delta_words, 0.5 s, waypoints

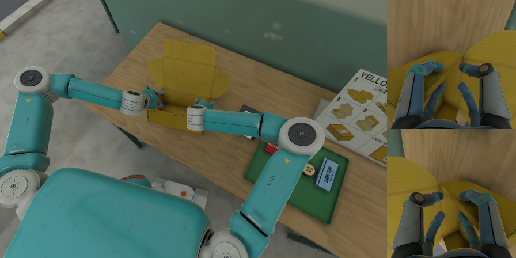R 25 705 386, 15 79 60, -82 44 -37, 42, tips 0 -28 123, 28 0 123, 0 27 123, -27 0 123. L -189 707 446, 18 78 59, -54 -43 73, 41, tips 0 27 123, 28 0 123, 0 -28 123, -27 0 123. Base. Camera 1632, -3 92 38, 100 4 0

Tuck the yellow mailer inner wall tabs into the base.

R left 6 down 17 near 14 tipnear 2 tipleft 1 open 1t500499500i489500497m500500500r500500500 L left 1 down 17 near 14 tipnear 2 open 1t500500500i489500498m500500500r500500500 B500500500
